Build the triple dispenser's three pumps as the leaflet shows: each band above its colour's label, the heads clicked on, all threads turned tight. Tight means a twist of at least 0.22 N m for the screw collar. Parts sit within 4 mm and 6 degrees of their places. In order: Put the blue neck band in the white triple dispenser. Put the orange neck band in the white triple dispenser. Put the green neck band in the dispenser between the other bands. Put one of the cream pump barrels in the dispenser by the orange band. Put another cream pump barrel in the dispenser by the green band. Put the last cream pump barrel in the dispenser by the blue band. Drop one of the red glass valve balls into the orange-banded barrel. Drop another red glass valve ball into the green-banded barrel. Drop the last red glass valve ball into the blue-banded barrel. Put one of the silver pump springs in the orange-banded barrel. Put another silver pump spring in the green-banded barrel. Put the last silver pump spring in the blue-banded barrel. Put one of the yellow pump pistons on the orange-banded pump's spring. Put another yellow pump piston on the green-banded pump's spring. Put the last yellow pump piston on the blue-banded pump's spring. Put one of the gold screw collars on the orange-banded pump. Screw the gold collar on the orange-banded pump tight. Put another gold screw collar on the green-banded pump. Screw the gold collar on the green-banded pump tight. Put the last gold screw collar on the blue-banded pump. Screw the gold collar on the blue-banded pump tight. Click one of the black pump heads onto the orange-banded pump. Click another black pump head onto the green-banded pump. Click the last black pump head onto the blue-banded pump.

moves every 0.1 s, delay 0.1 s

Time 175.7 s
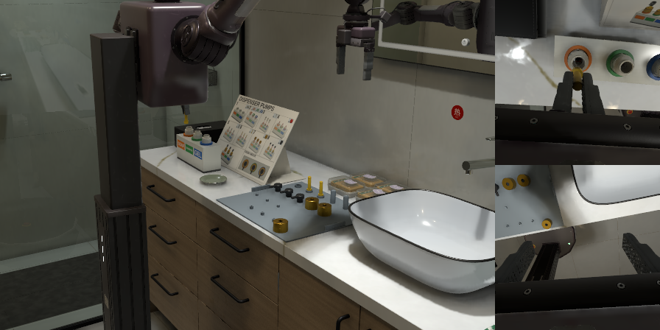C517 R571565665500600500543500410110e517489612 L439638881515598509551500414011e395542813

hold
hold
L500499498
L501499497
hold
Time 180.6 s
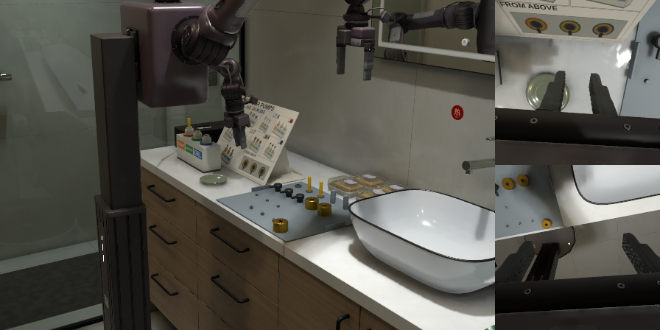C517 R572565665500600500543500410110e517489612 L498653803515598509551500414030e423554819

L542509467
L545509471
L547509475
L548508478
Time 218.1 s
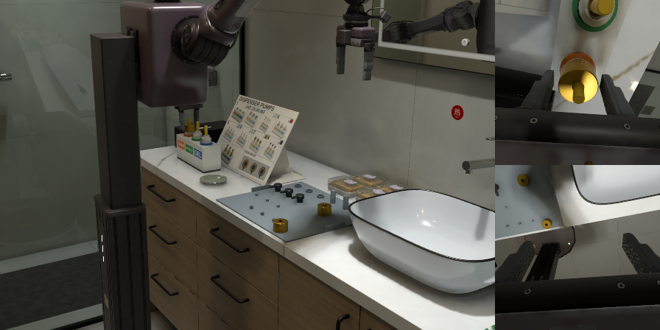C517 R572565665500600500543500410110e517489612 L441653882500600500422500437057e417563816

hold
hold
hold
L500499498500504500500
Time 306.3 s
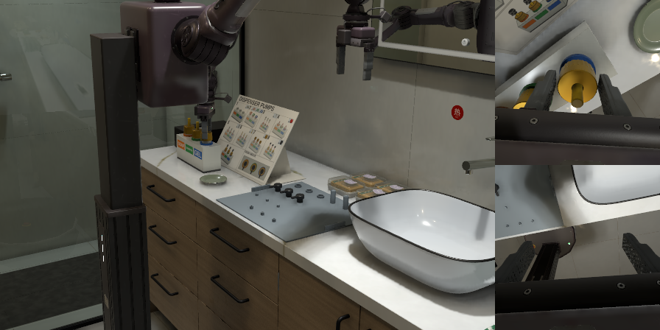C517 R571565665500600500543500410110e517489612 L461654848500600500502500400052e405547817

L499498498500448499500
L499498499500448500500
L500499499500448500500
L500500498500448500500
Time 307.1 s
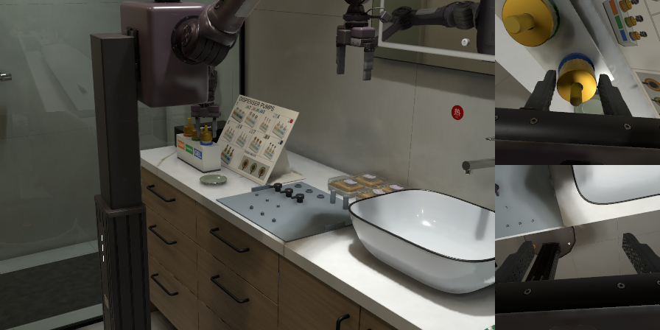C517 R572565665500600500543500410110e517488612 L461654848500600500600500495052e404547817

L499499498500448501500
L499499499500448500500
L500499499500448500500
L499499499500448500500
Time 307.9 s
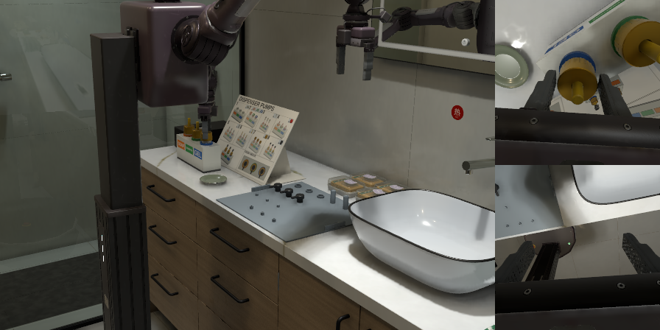C517 R571565665500600500543500410110e517488612 L461654848500600500493500600052e404548816

L499499499500448500500e504500502
L499499498500447500500
L500498499500448500500
L499499499500448500500
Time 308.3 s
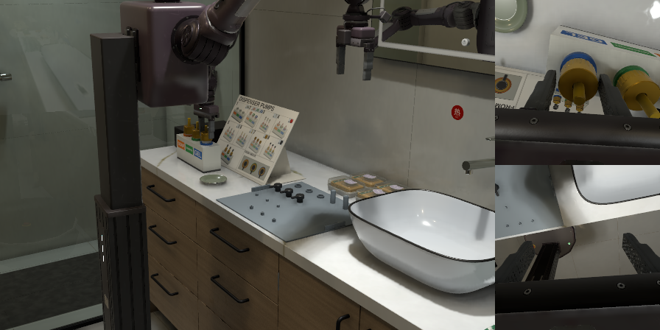C517 R571565665500600500543500410110e517488612 L461654848500600500423500564052e404548817

L500499499500448500500
L499499498500452500500
L499499498500470500500
L499499499500489500500
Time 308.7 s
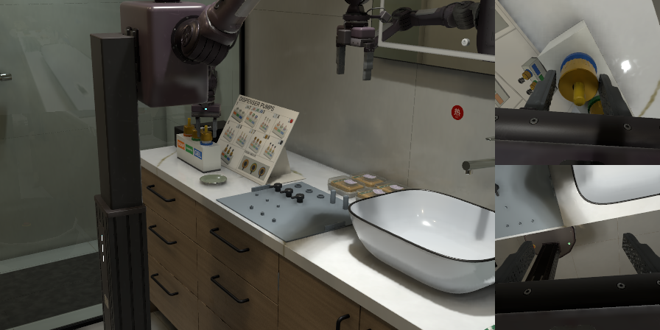C517 R571565665500600500543500410110e517488612 L461654848500600500400500497052e404548816

L500499499
L500499498500501500488
hold
hold
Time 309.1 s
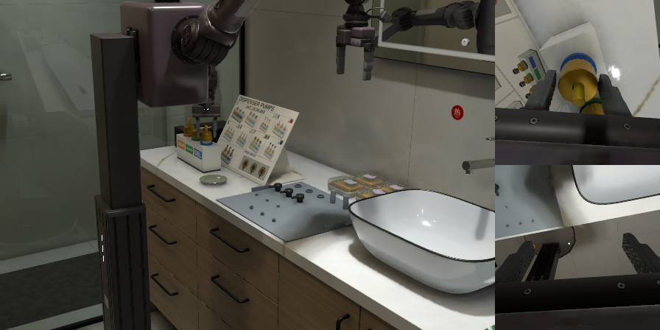C517 R571565665500600500543500410110e517488612 L461654848500600500400500493052e404548816

hold
hold
hold
L500499499501503499500
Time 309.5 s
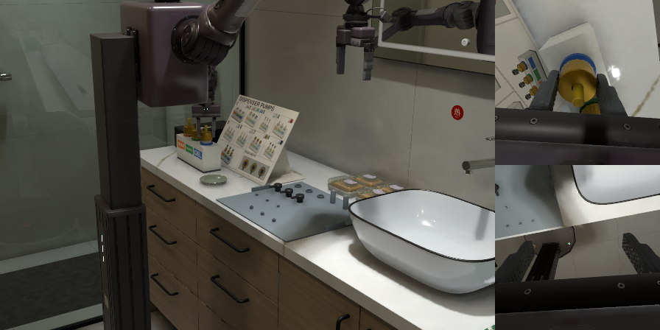C517 R571565665500600500543500410110e517488612 L461654848500600500400500493045e404548816

L500499499501522499495
L500499499500542500500
L500499499500550500500
L501499499500552500500
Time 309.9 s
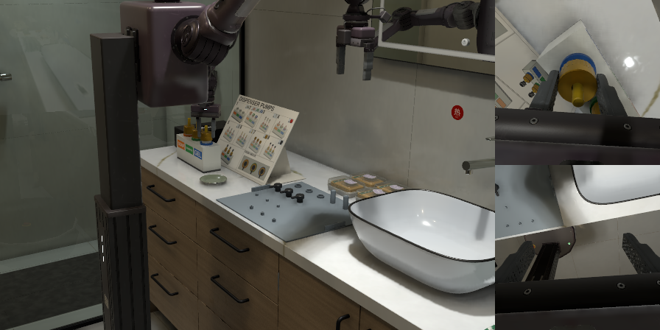C517 R571565665500600500543500410110e518488612 L461654848500600500406500535045e404548816

L501499499500552500500
L501499499500552499500
L501499499500553499500
L501499499500553500500e504497502
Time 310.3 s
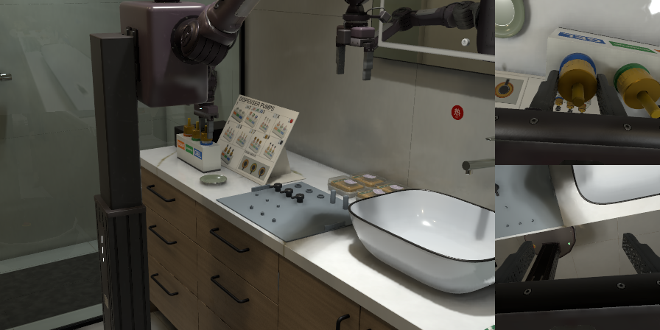C517 R571565665500600500543500410110e518488612 L461654848500600500451500587045e404548816

L501499499500552500500
L501499498500552499500
L501499498500552499500
L501499498500552500500
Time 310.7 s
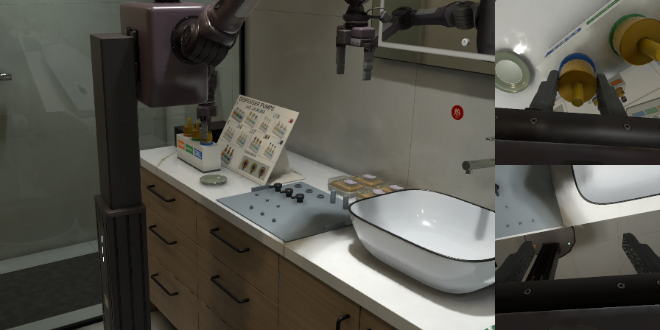C517 R571565665500600500543500410110e517489612 L461654848500600500538500593045e404547817

L501499498500552500500
L501499498500553500500
L501499498500553500500
L501499498500552500500
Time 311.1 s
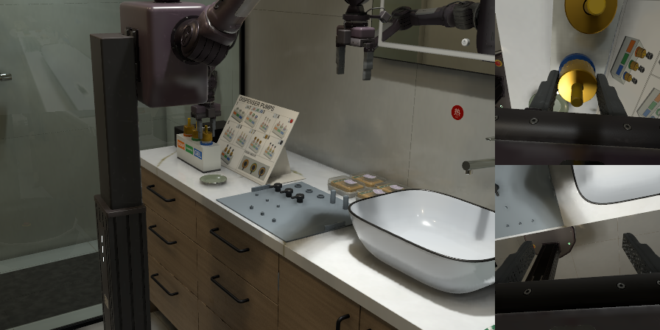C517 R571565665500600500543500410110e517489612 L461654848500600500589500547045e404547817

L501499498500552500500
L500499498500553500500
L500499498500553500500
L500499498500552500500
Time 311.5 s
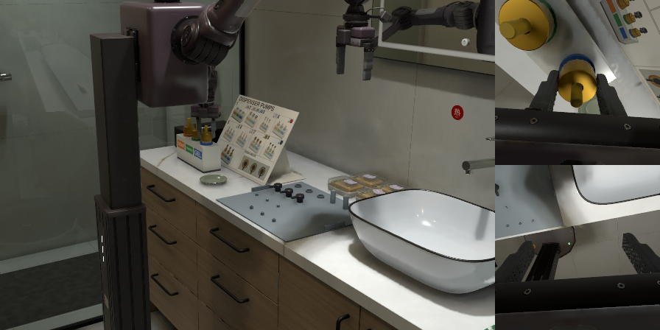C517 R571565665500600500543500410110e517489612 L461654848500600500591500459045e404547817

L500499498500552500500
L500499498500552500500
L500499498500552500500
L500499498500552500500e504497502
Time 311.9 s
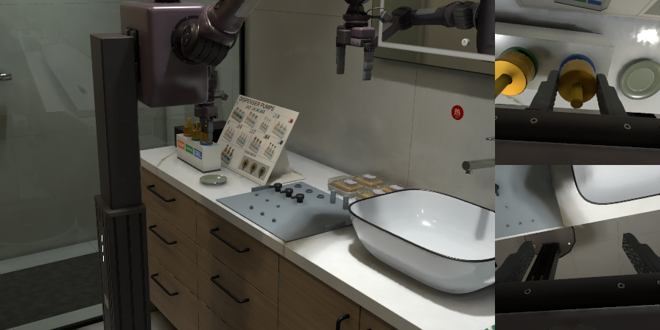C517 R571565665500600500543500410110e517489612 L461654848500600500544500410045e404547817

L500499498500552500500
L500499498500552500500
L500499498500552500500
L500499499500549500500
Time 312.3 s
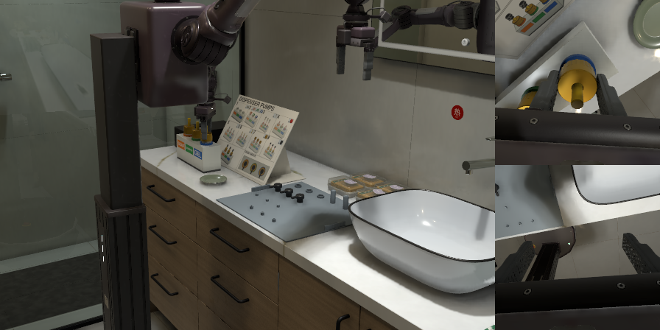C517 R571565665500600500543500410110e517489612 L461654848500600500457500410045e405546817

L500499499500530500500
L500499499501510500500
hold
hold
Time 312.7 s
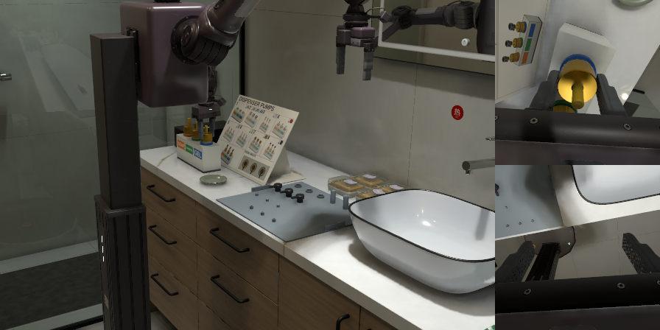C517 R571565665500600500543500410110e517489612 L461655848500600500427500431045e405546817

L500499499500500499510
L500499499500500499507
L500499499500500500500
hold
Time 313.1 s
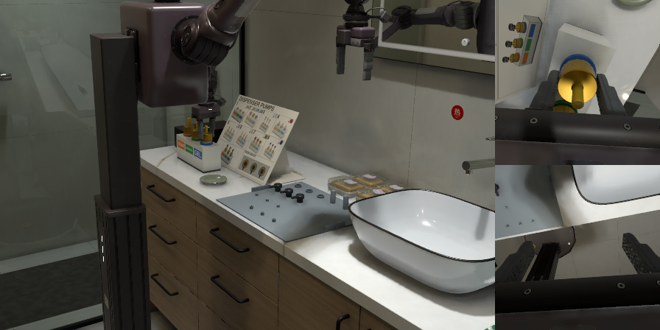C517 R571565665500600500543500410110e517489612 L461654848500600500427500431050e405546817

L499499499500496500500
L499499499500478500500
L498499498501458500500
L498499498501449500500
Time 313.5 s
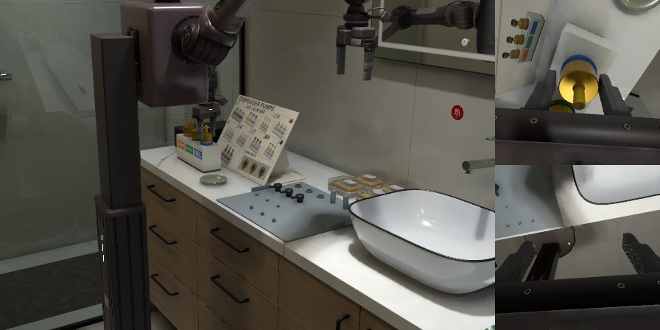C517 R572565665500600500543500410110e517488612 L461654848500600500445500416052e405547817

L499499499500448500500
L500499499500448500500
L500499498500448500500
L499499498500448500500
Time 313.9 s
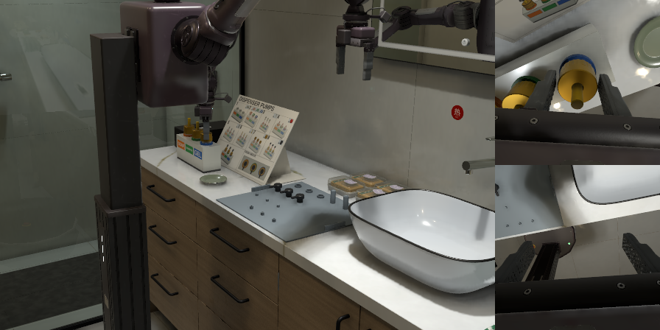C517 R571565665500600500543500410110e517489612 L461654848500600500512500401052e405547817

L499499499500448499500
L499499499500448500500
L500498498500448500500
L500499498500448500500e502497501
